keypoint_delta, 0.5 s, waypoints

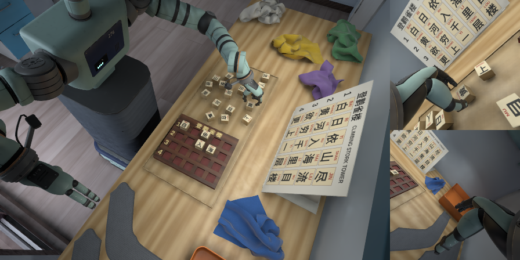R -264 496 125, 0 100 0, 87 0 -48, 81, tips 13 -10 103, 18 89 104, 3 90 105. L 231 771 560, 0 100 0, -91 0 41, 23, tips 12 -14 104, 12 -64 105, 5 -36 62. Base. Camera 1580, -1 87 48, 100 1 0

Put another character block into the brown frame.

R500500500t500500500i500500500m500500500 L500512500504500498496500501t500498500i500503500m500500499 B500500500
